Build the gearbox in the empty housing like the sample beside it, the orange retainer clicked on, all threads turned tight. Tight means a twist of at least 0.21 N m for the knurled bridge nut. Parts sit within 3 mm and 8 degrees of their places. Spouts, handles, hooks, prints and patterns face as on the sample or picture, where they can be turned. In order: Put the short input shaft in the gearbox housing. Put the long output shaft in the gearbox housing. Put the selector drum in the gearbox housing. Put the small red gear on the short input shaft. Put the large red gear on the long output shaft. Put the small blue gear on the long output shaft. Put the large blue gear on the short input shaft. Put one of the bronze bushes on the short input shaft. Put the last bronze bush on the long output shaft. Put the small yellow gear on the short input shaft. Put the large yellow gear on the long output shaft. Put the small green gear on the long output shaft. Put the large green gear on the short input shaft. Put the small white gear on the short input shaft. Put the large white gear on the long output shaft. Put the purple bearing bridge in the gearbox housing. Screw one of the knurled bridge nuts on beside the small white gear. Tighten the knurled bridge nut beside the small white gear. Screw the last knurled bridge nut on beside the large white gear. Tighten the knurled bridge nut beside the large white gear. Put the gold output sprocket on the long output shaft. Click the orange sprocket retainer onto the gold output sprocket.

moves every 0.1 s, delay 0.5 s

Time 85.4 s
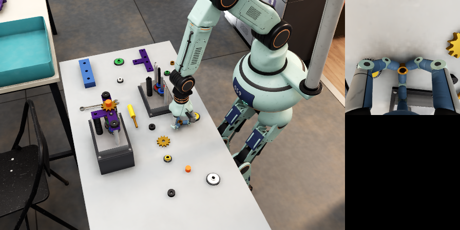C548 R509787494500600500400500503016t500484631i514508632m486508632e538644511

R497460536501492499500
R491462536501491500500
R484464535501490500500
R475467532501490499500
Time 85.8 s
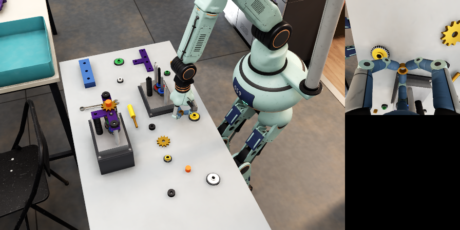C548 R510771503499600500400499497016t500484631i514507632m486508632e547633519

R468471529501490499500
R464481523501490500500
R465493516500492500500
R475506509500495500500
